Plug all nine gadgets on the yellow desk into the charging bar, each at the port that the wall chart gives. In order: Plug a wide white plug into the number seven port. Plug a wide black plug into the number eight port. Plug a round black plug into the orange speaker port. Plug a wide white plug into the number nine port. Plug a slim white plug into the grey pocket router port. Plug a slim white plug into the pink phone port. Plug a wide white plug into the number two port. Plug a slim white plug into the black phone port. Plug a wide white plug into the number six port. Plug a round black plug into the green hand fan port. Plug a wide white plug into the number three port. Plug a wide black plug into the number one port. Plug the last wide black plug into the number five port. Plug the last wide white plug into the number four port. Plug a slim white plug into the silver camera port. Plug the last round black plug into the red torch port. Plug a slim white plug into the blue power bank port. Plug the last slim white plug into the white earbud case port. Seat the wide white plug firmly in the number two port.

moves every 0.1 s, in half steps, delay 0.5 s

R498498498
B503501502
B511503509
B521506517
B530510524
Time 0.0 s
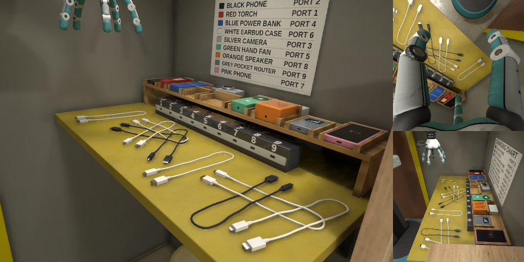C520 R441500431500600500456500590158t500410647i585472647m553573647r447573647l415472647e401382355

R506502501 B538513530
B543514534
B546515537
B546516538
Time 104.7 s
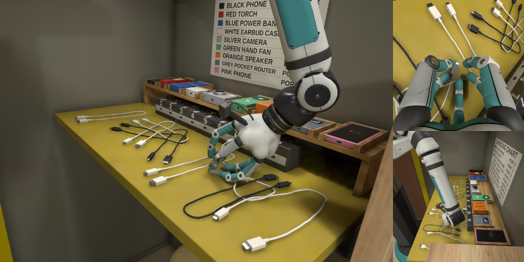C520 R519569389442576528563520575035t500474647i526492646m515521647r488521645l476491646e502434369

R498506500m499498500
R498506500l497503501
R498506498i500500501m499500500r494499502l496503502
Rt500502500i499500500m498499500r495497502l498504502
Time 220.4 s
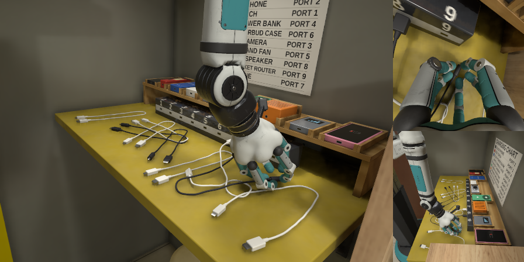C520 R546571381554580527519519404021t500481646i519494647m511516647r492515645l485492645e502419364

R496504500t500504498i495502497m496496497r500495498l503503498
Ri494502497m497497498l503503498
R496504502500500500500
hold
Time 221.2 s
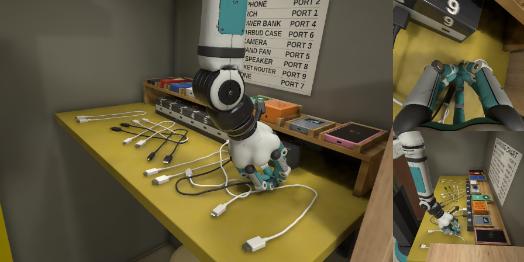C520 R545572380554580526519519404009t500487644i513495645m507509644r495511644l489494644e502420364

hold
hold
hold
hold
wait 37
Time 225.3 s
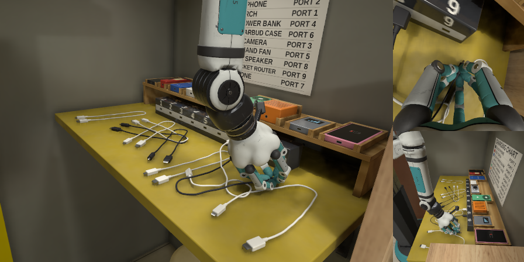C520 R545572380555580526520518404009t500487644i513495645m508509644r495512644l489494644e502420364

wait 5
R496500502
R496496502
R496490500
R496482500
R498474500
R498470500
R494470499
R492472497
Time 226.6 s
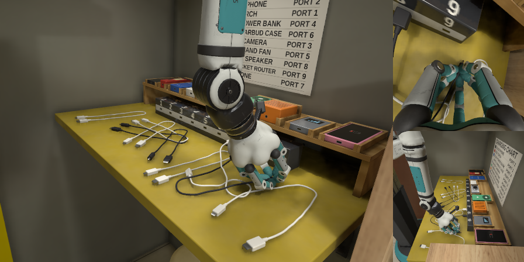C520 R545571380554580526520519404009t500487644i511496644m506509643r495512644l489495644e502419364

R492482497
R496492498
hold
hold
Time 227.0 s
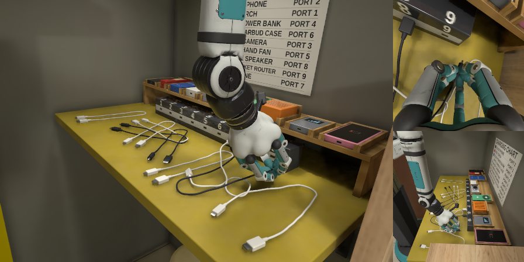C520 R545565380554580526519519404009t500487644i511496644m506509643r495512644l489495644e500414364

hold
hold
hold
hold
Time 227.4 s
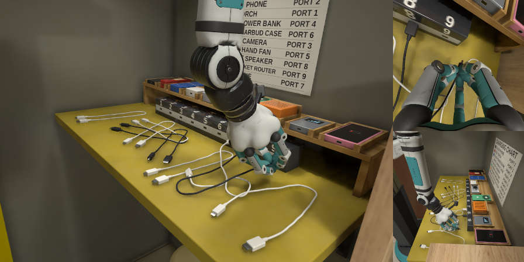C520 R544563380554580526519519404009t500487644i511496644m506509643r495512644l489495644e500411363

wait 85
R494486503500498498500
R487472509502496496500
R480456518503494494500
R475444525503492494500
R473442539502490496500
R474446551502490496500
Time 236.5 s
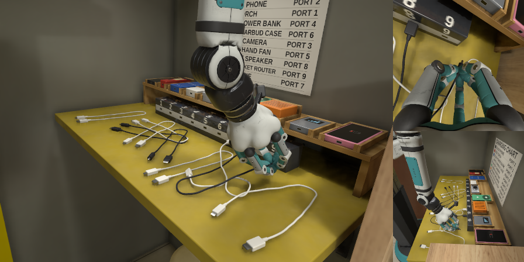C520 R544562380554579527520519404009t500487644i511496644m506509643r495512644l489495644e500411364

R476458554505492493500
R478472552507492489500
R482490548512494483500
R487504543519498478500
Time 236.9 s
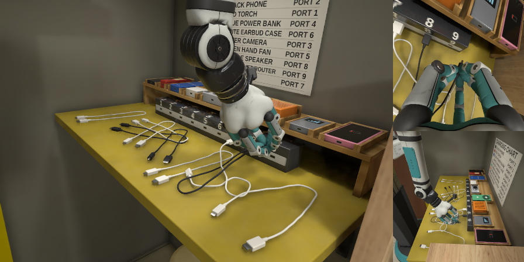C520 R539551386556577532526520406009t500487644i511496644m506509643r495512644l489495644e497401366

R490510539519498474500
R494510538519498474500
R500508532514498479500
R507508527510498487500
